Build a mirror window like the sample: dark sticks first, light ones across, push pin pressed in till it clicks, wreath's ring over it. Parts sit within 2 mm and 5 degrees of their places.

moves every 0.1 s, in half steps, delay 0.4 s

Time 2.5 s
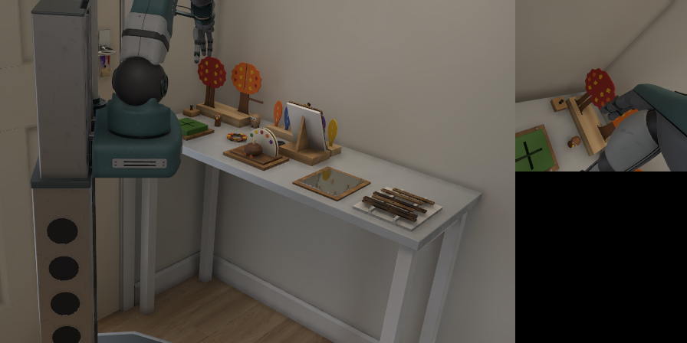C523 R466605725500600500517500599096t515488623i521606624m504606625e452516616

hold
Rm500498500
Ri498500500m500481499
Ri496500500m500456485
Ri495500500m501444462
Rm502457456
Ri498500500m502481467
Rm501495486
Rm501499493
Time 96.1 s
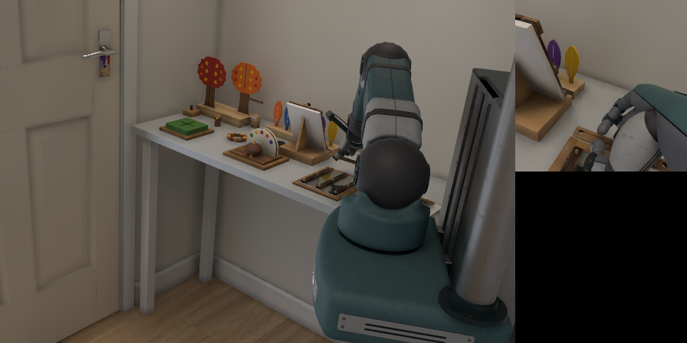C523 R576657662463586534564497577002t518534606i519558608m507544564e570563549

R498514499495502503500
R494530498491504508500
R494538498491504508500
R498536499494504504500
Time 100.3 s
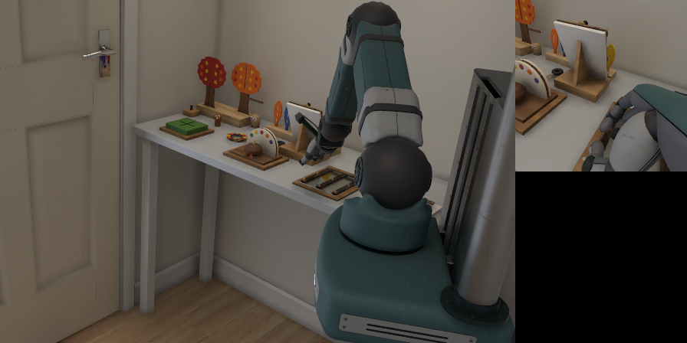C523 R548653639455584531556500583007t518531606i518563608m507544574e559544540

B440501485
B436501485
B436501487
B440501487
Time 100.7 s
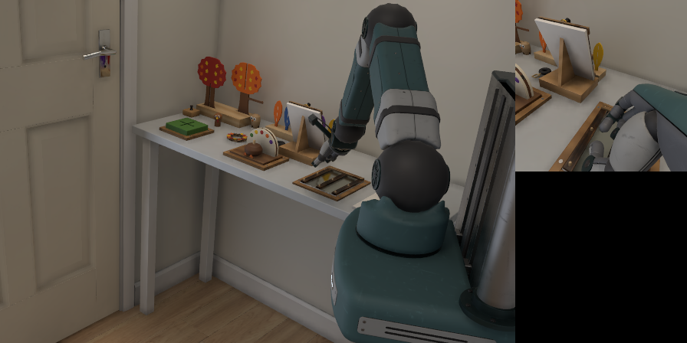C523 R563654637456584532558500582007t518531606i518563608m507544574e576544538

B447501488
B457500491
B470500494
B485500496
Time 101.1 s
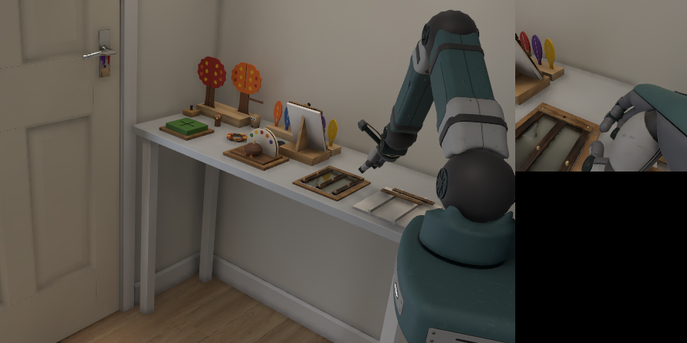C523 R597653632457584534561500579007t518531606i518563608m507544574e605544533

hold
hold
hold
hold
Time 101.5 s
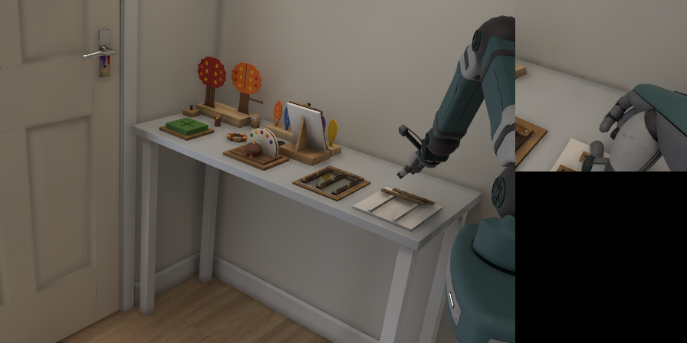C523 R617653629458584535563500577007t518531606i518563608m507544574e619544530

hold
hold
R497514497
R496528492
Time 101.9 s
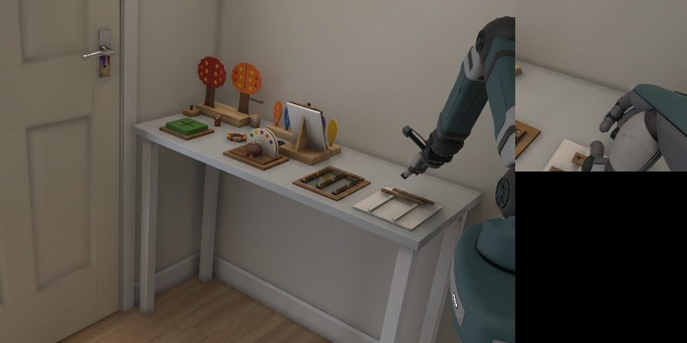C523 R617653629458584535563500577007t518531606i518563608m507544574e619544530

R495544490
R494548492
R496546494
R499536497
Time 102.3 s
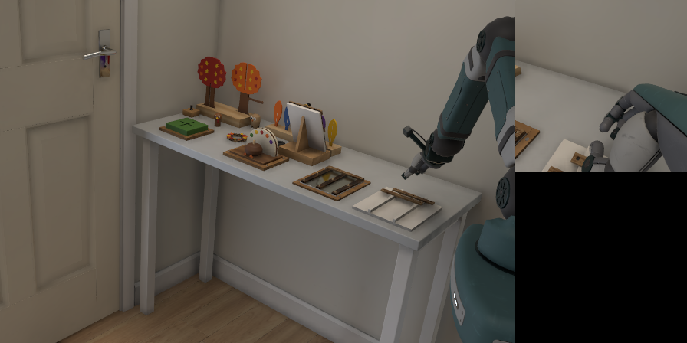C523 R617656628458584535563500577007t518531606i518563608m507544574e619545531

R500522500498500499500
R502508501
hold
hold
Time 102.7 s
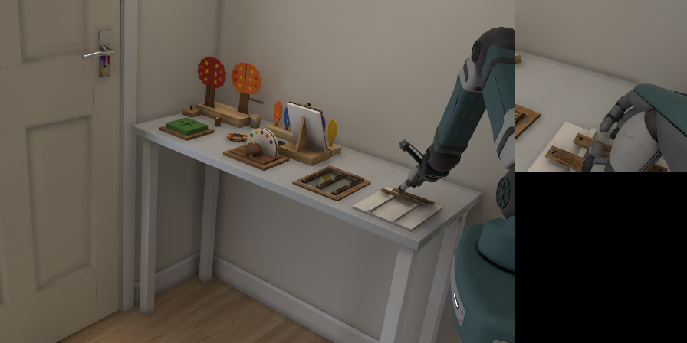C523 R616664627458584534563500578007t518531606i518563608m507544574e619551534

R500502500t500504500i501495500
hold
Ri500495500
Rt499502500i500495500
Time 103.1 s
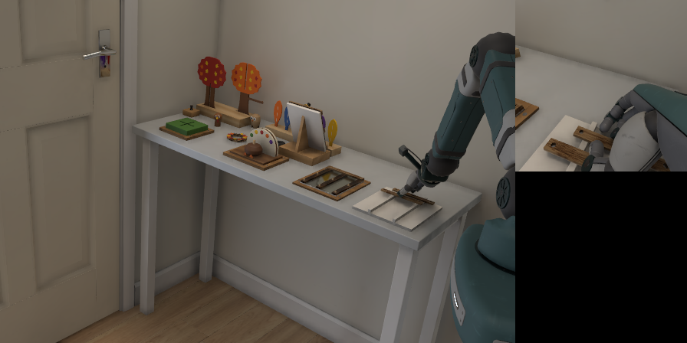C523 R616666627458584534563500578007t518531606i518563608m507544574e619552534

Rt499499500i500499499
Rt500501499i501497498m500500498
Rm500500497
R500498500t500503498i501496498m500500497
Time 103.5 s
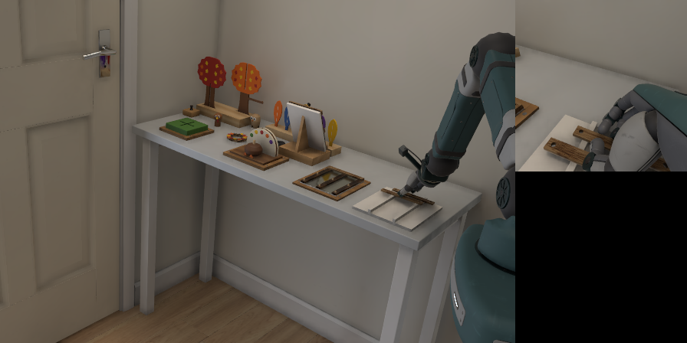C523 R616666627458584534563500578002t518534606i518559609m507544574e619552534

Rm500500497
Rt499502499i500497499m500500497
R500498500m500500497
hold
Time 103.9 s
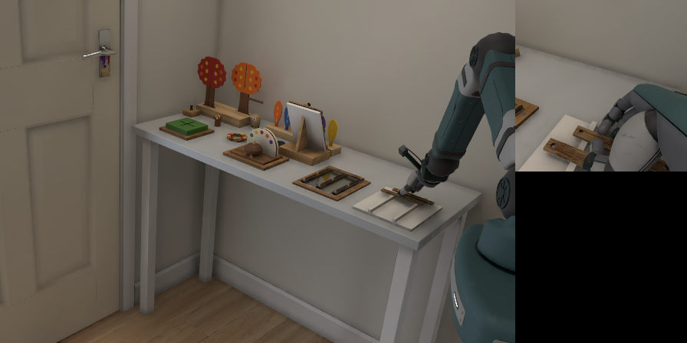C523 R616666627458584534563500578002t519533606i519558608m507544572e619552534

hold
R500480500
R501462504
R505454523495502503500
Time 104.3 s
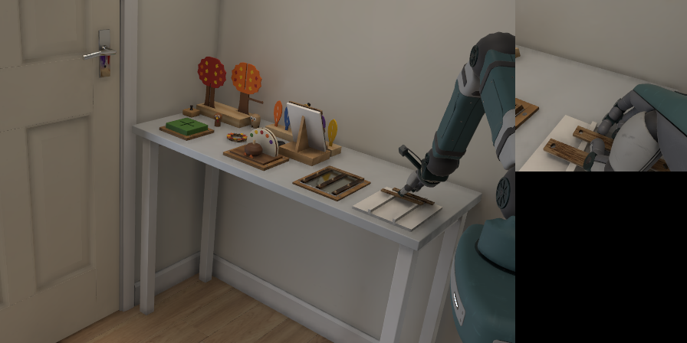C523 R616666627458584534563500578002t518534606i518558608m507544568e619552534

R510460541490506505500
R513478551487506506500
R512496546488506504500
R508502528
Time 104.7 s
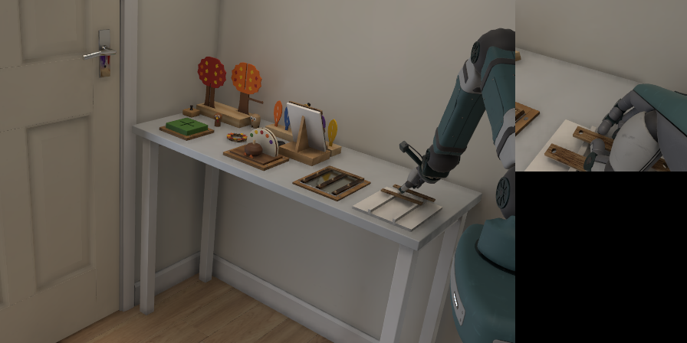C523 R616660629458584533564502577002t518534606i518558608m507544568e619548532

hold
R502500501
hold
B501500500
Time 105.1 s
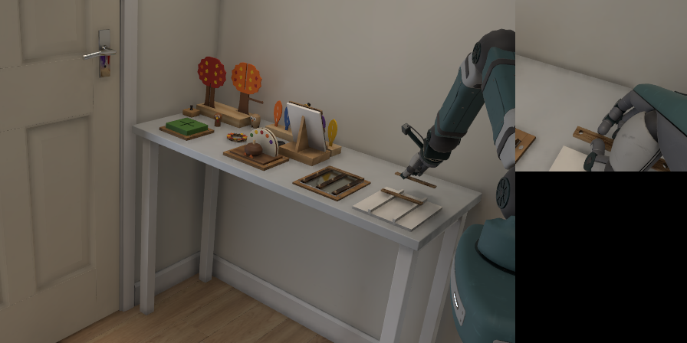C523 R618658637456585528566509574002t518534606i518558608m507544568e620552534

B508500501
B520500502
B535500504
B548500505
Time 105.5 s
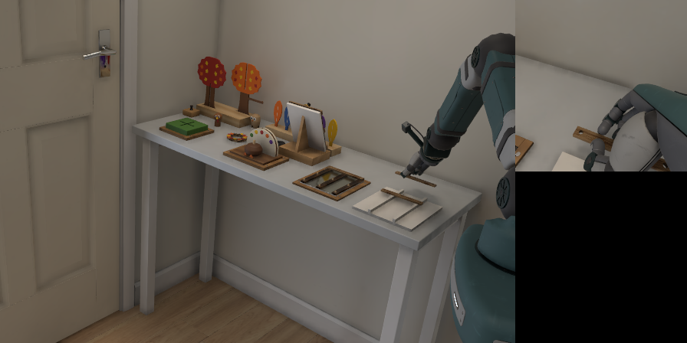C523 R619658637456585528566509574002t518534606i518558608m507544568e620552534

B558500506
B562500507
B562501507
B559501507
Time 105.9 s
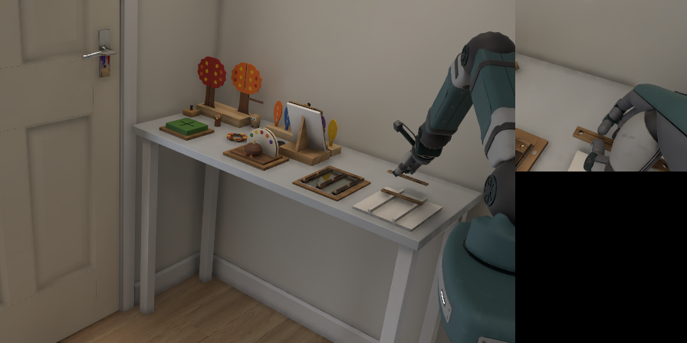C523 R608658640456585528566509575002t518534606i518558608m507544568e607552537

B552500505
B540500502
B526500502
R503498499
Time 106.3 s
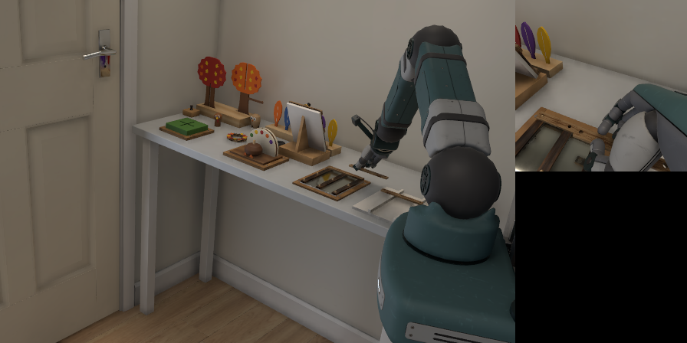C523 R576658646455585527564509576002t518534606i518558608m507544568e581552543

hold
hold
hold
hold
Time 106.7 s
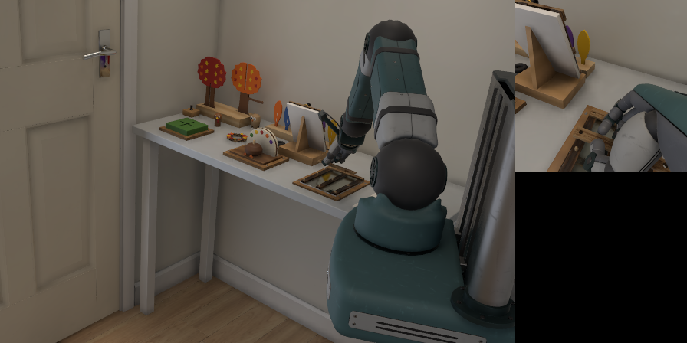C523 R563658649455585527564509577002t518534606i518558608m507544568e568552546

hold
hold
R500516500497502501500
R501532498495504503500
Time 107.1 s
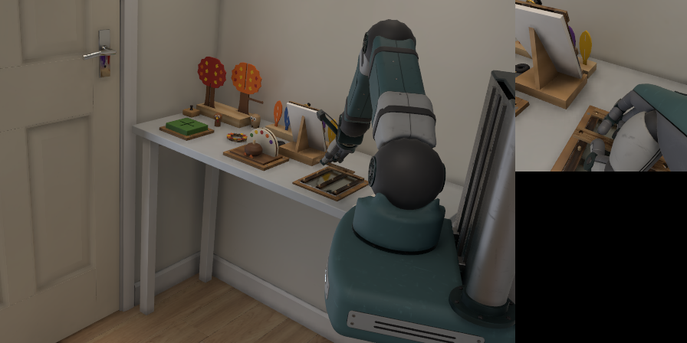C523 R564658649455585527564509577002t518534606i518558608m507544568e569552546

R501538498
R501532498497502501500
R500526500
R502520501t501501499
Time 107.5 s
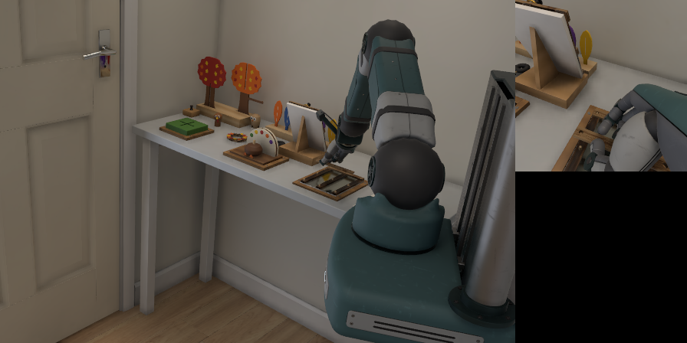C523 R564660649455585526564511576002t518534606i518558608m507544568e569554547

R502512501
R500504500
hold
hold
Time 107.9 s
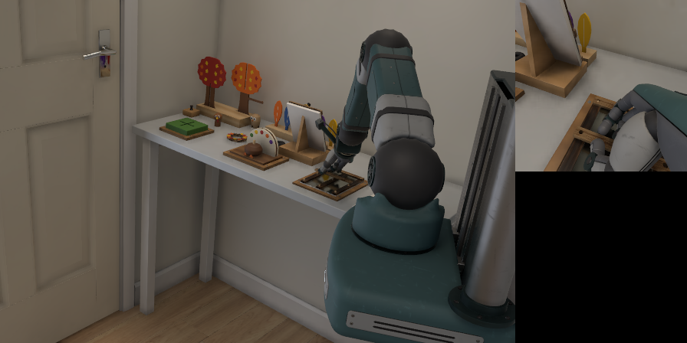C523 R564667649454585525565513575002t518534606i518558608m507544568e569558548

Rt500501500i500499499
Rt499500500i500499500
Rt500498500i500502500
Rt500495500i499505500
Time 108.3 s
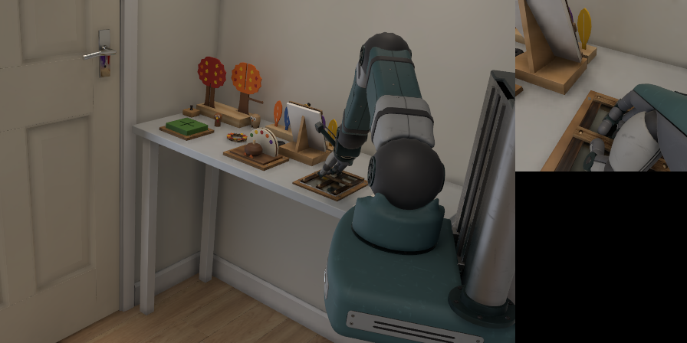C523 R564667649454585525565513575002t518534606i518558608m507544568e569559549

hold
Rt500498500i500504500m500500503
Ri500502500m500500505
Rm500500505
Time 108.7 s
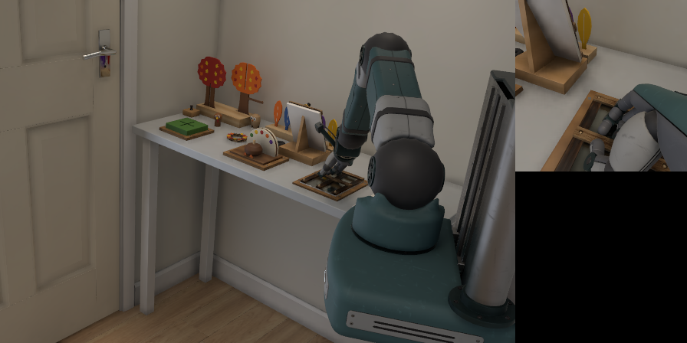C523 R564667649454585525565513575004t518533606i518559608m507544568e569559549

hold
Rm500500502
hold
hold
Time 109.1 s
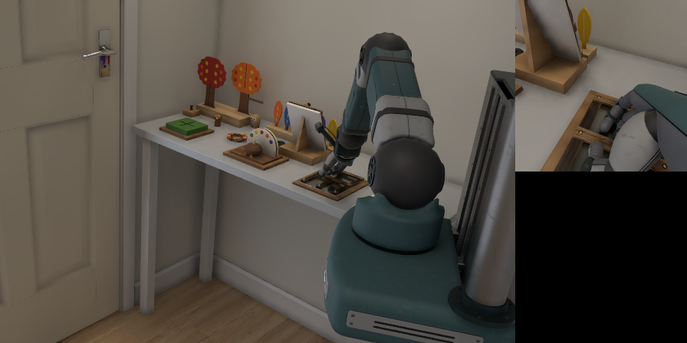C523 R564667649454585525565513575009t518529606i518564608m507544571e569559549

R500490500t500501500i500499499
R498472499
R482460492504498501500i500499500
R454462481506492500500
R429468472511488499500
R413472469513486500500
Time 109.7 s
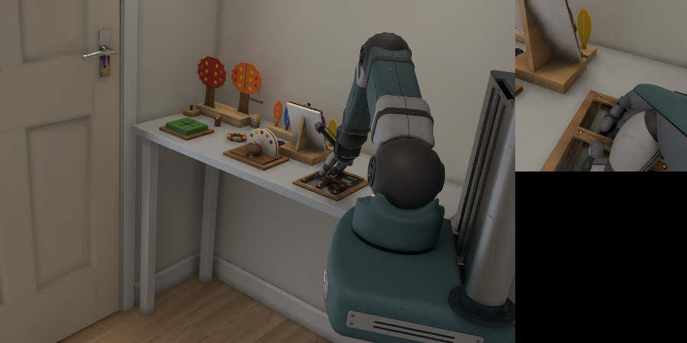C523 R564666649454585525565513575009t518530606i518564608m507544574e569557548

R408476465513484500500
R410480466513484500500
R421482472512486502500
R438486477508490503500
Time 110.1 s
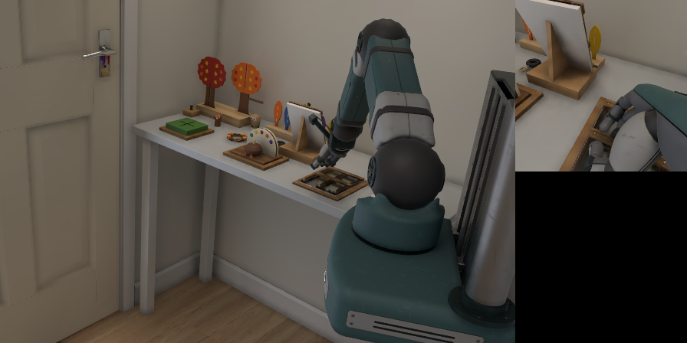C523 R554658645453584527560508579008t518530606i518563608m507544574e563549544

R460490487506494502500
R479498493
hold
R498500499
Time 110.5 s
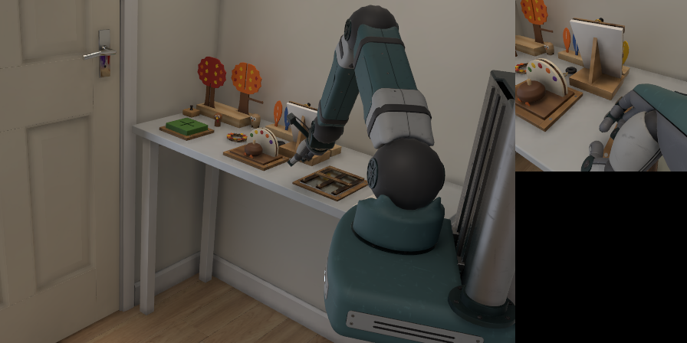C523 R537654639450581530552501585008t518530606i518563608m507544574e557545541

hold
B497500499
B487500496
B473500490
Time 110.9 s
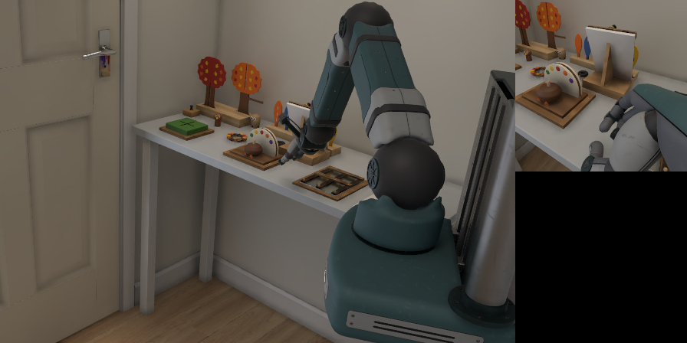C523 R533653637449580530550500586008t518530606i518563608m507544574e556544541

B459501484
B448501480
B440501479
B436501478
B436501476
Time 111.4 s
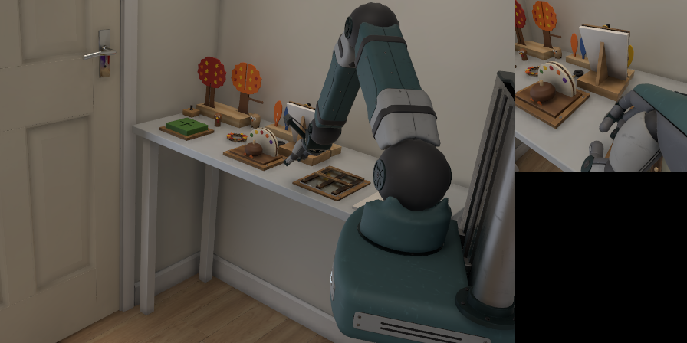C523 R543654636449580531552500586008t518530606i518563608m507544574e567544539

R502500501 B440501477
B446501480
R500500500 B456501484
B469501489
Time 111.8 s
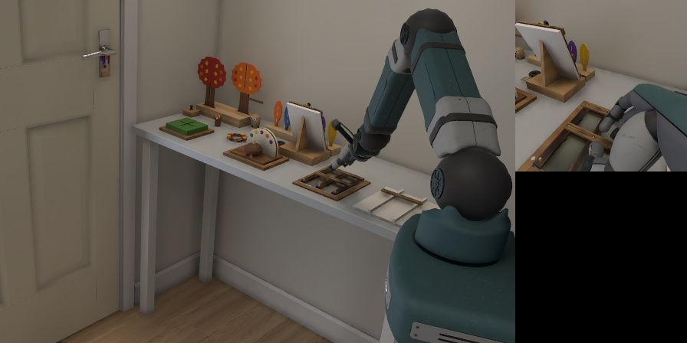C523 R582653632451580534558500582008t518530606i518563608m507544574e596544534

R496500501 B484500495
hold
hold
hold
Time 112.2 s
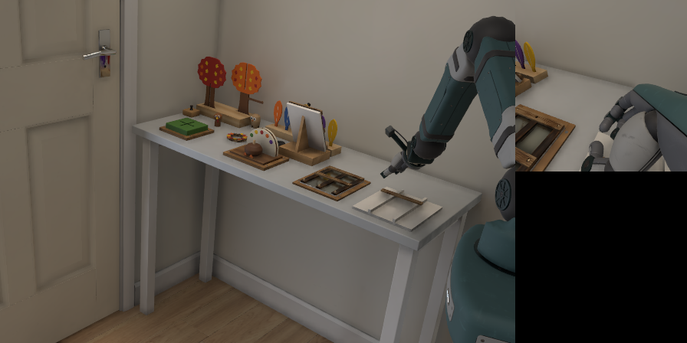C523 R607653627453580537561500579008t518530606i518563608m507544574e618544528

hold
hold
hold
R495514496
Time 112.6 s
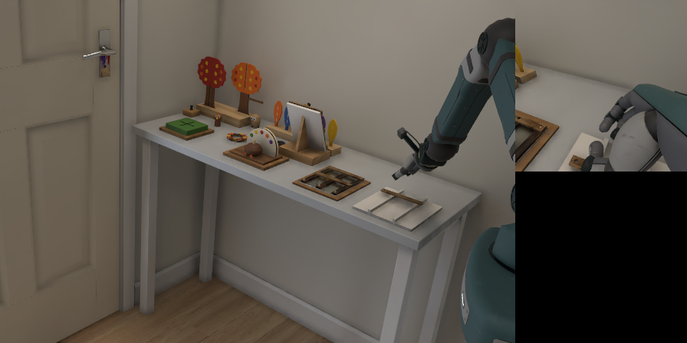C523 R610653627453580537562500579008t518530606i518563608m507544574e619544528

R490528492500498500500
R486544491
R487548494500498500500
R493544496
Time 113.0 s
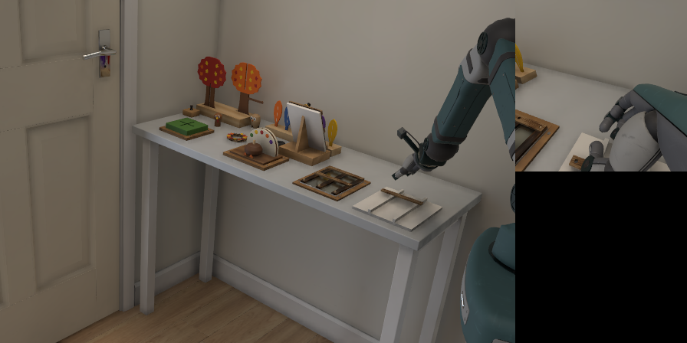C523 R610654626453580537562500579008t518530606i518563608m507544574e619545528

R497534497
R501522498
R500512500
hold
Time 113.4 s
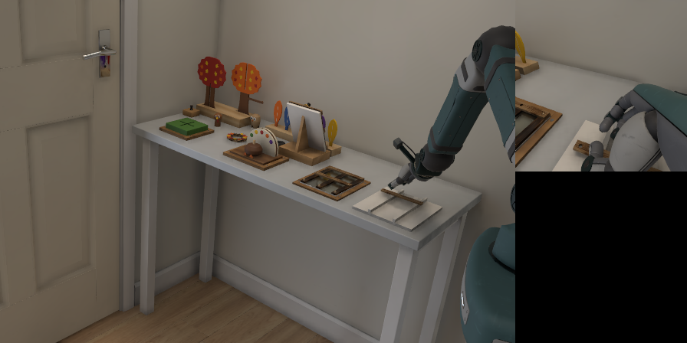C523 R607662625453580536561500580008t518530606i518563608m507544574e618551531

hold
Rt500504500i501495500
hold
Ri500495500
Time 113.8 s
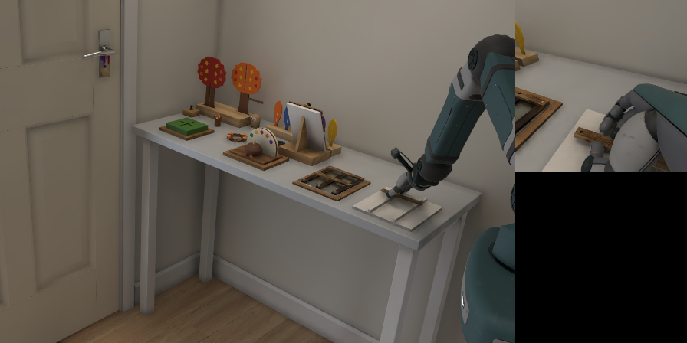C523 R607666625453580536561500580008t518530606i518563608m507544574e618553532

Rt499503500i500495500
Rt500499500i500499499
Rt500500499i501497498m500500499
Rt500502498i501497497m500500497
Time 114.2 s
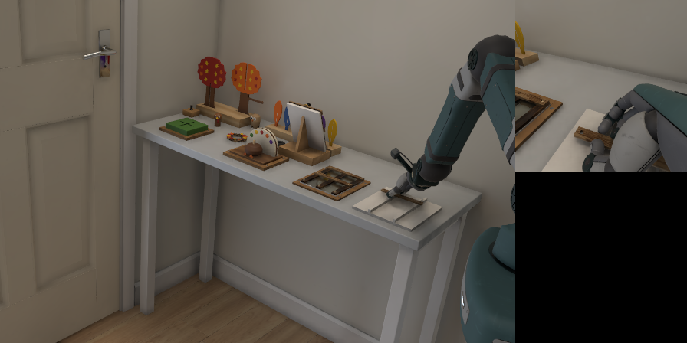C523 R607666625453580536561500580002t518534606i518559608m507544574e618553532

R500498500
R500496500t500504499i500496499m500500497
Rt500503498m500500497
Rm500500497
Rm500500497
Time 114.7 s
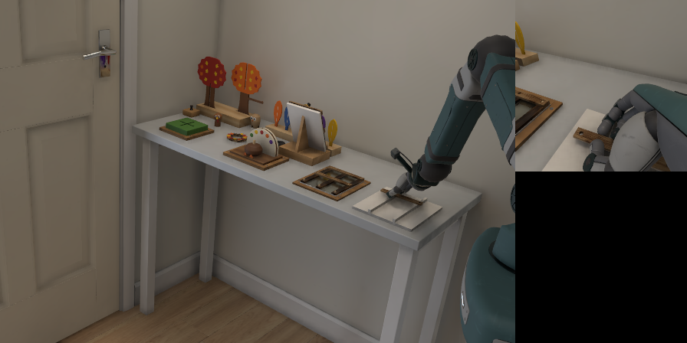C523 R607666625453580536561500580002t518533606i519558608m507544571e618553532

hold
R500496500m500500497
R500482500
R497466495
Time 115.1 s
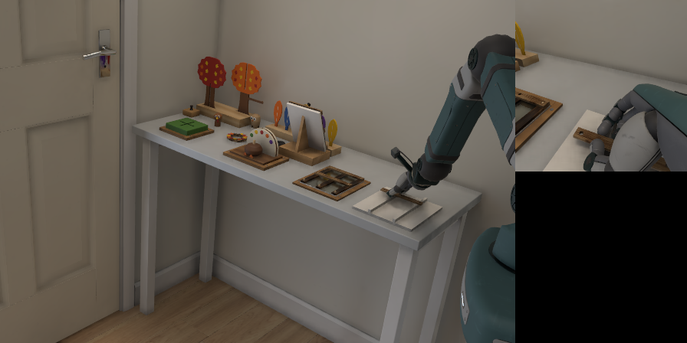C523 R607666625453580536561500580002t518533606i518558609m507544568e618552532

R487456481496498501500
R474456464493498502500
R461472447488498504500
R455494439485498506500
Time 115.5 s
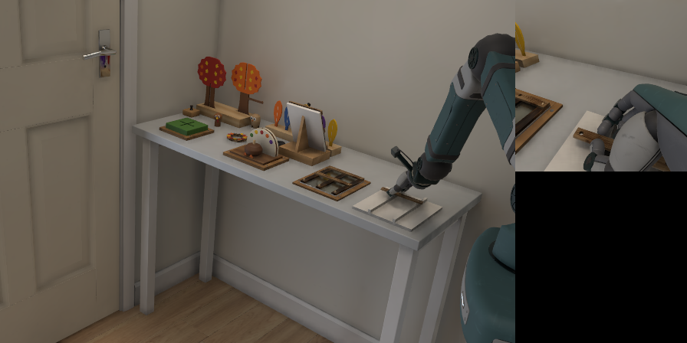C523 R607662625453580536561500580002t518533606i518558609m507544565e618550531

R457504446488496504500
R467504460491498503500
R480502479
hold
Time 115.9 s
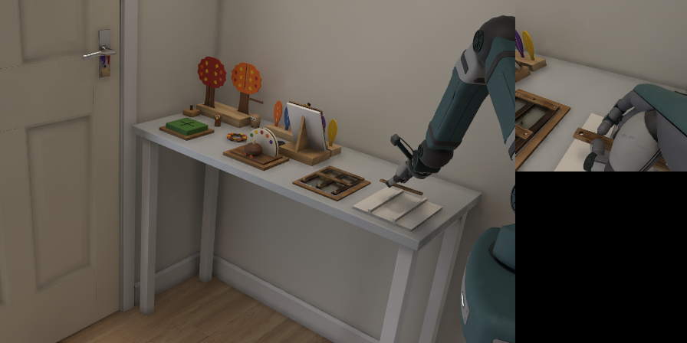C523 R602657616450581531559506580002t518533606i518558609m507544565e615541525

R498500499
hold
hold
B507500495
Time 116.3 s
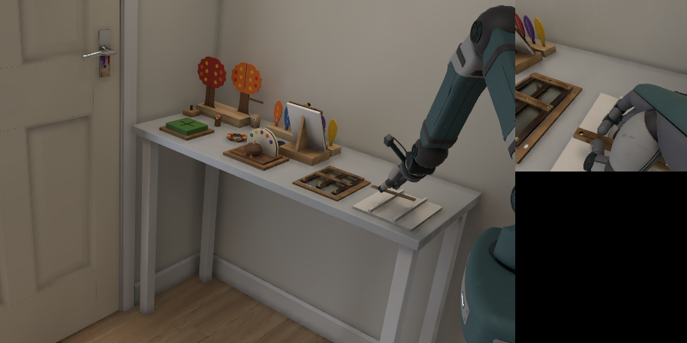C523 R596657609448582526558512580002t518533606i518558609m507544565e613539524

B518500486
R497502501 B532499475
B544499465
R502502501 B553498458
B560498453
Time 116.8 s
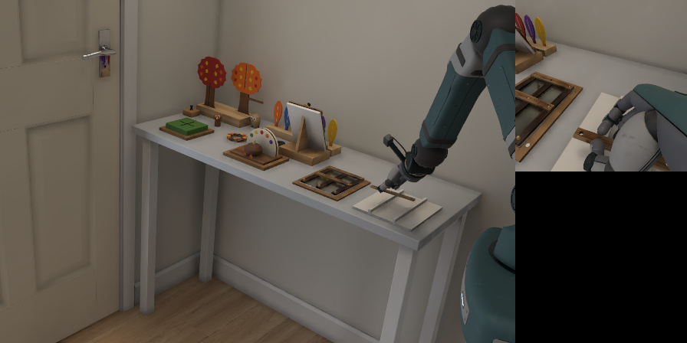C523 R596657611448581527560512580002t518533606i518558609m507544565e611539525

R502500501 B565497449
B567497447
B566497447
B562497451
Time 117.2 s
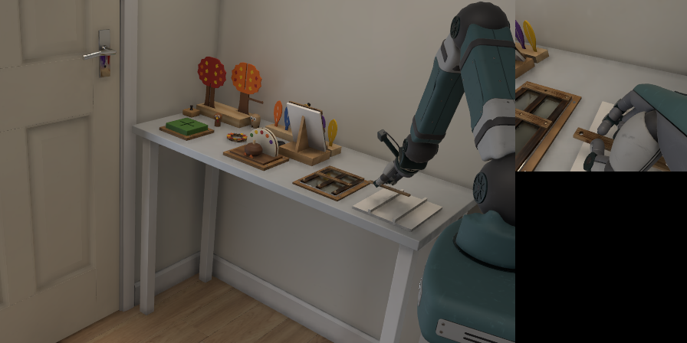C523 R596657620452582531567512573002t518533606i518558609m507544565e601539536

B556498456
B546498464
B534499473
R501498498 B521499483
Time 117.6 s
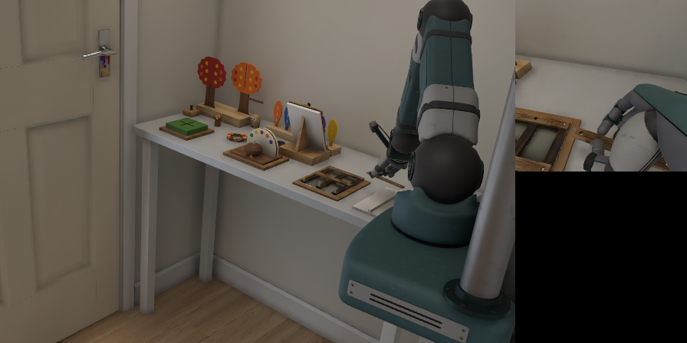C523 R598657637458582539578512561002t518533606i518558609m507544565e590539551

R498498499
hold
hold
hold
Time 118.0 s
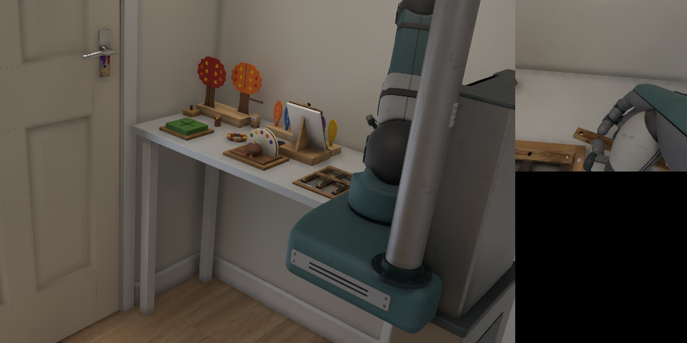C523 R600658645461582542583512554002t518533606i518558609m507544565e585539560

hold
hold
R496500499500500500500
R475500498503496499500
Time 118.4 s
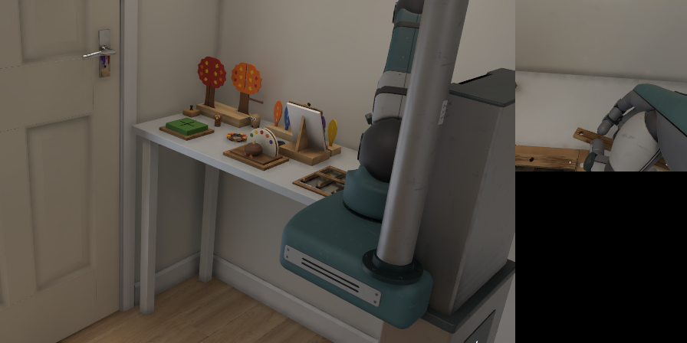C523 R599657646461582542583512554002t518533606i518558609m507544565e584539560

R451500496506492500500
R420502493511488499500
R398502490513484500500
R384500481515482501500
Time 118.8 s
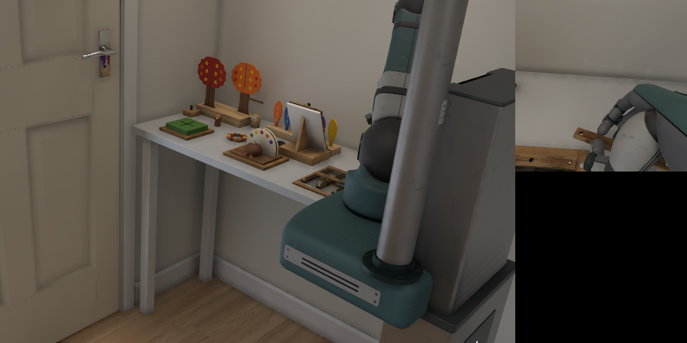C523 R599657646461582543583512555002t518533606i518558609m507544565e584538560

R382496476515480501500t500502499i501495497m500501499
R384494470515480501500
R391494468514482502500
R411494469511484504500
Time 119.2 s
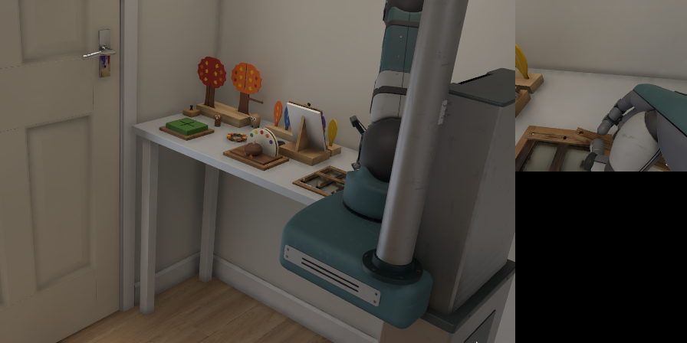C523 R582658644457578545578507563002t518533606i518558609m507544565e576538561

R434494476509488503500
R462496487
hold
hold
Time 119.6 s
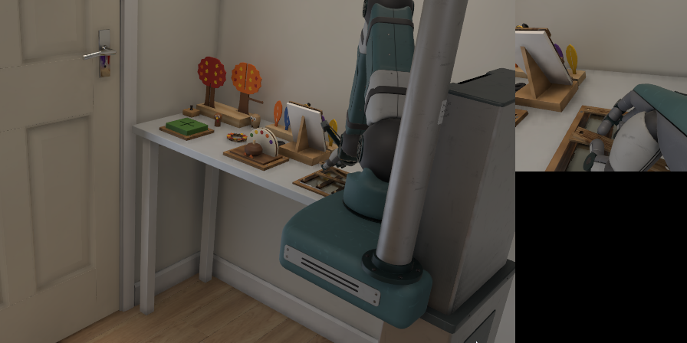C523 R559656638450574546569500573003t518533607i518558608m507545564e566537561

hold
R497508501492498497500
R497518501487496494500
R497526501482494492500
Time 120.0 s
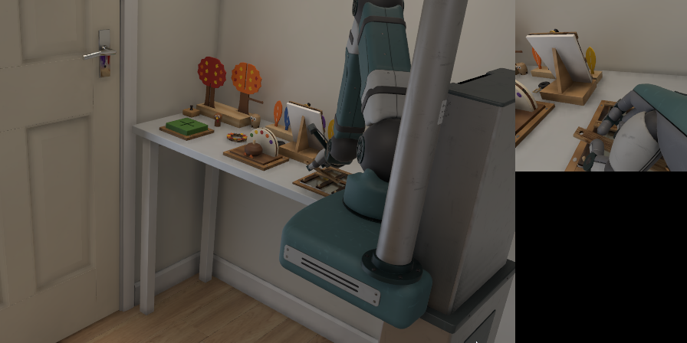C523 R553656636448572547566499575003t518533607i518558608m507545564e564537561

R499528502480494491500
R501530503482494492500
R501532503487496496500
R500530500492498497500
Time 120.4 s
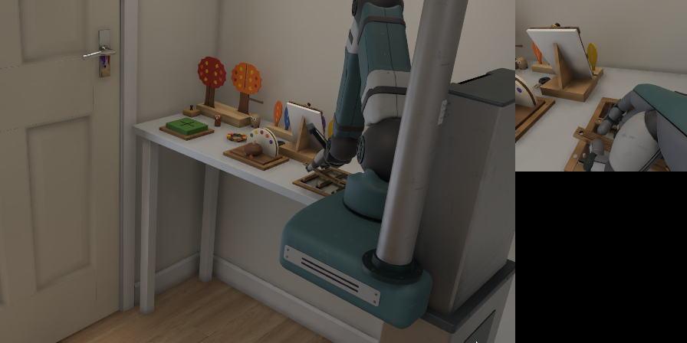C523 R553658636449575541564501577003t518533607i518558608m507545564e564537562

R500522500
R503512499
hold
hold
